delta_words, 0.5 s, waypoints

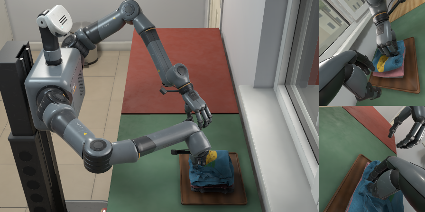R 128 1152 1214, 5 100 -1, 12 0 99, 0, tips 17 42 121, 24 58 124, 6 58 124, -13 54 121. L 140 1069 1375, 15 98 -10, -59 17 79, 46, tips 17 -16 123, 26 -78 125, 6 -78 125, -15 -78 121. Base. Camera 1224, -1 58 81, 100 1 0

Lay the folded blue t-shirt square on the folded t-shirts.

R up 16 tipaway 0 open 1t503518492i499486495m500493497r500499500 L right 1 tipaway 0 close 1t500500500i500500500m500500500r500500500 B500500500
